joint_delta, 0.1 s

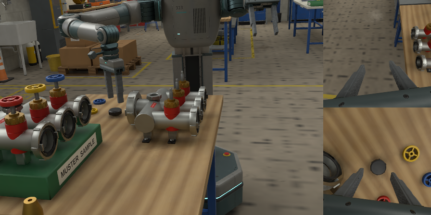R joints 84 52 -89 100 -94 87 99, 609 -331 79, -1 0 -100, -78 -62 0, 78. L joints 122 58 -104 133 74 -79 -102, 584 277 312, 61 1 -79, 3 -100 0, 70. Torso joints 691. Base. Camera 1989 -26 513, -94 -8 -33, -6 100 -6

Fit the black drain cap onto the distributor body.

R477509494494482477487500
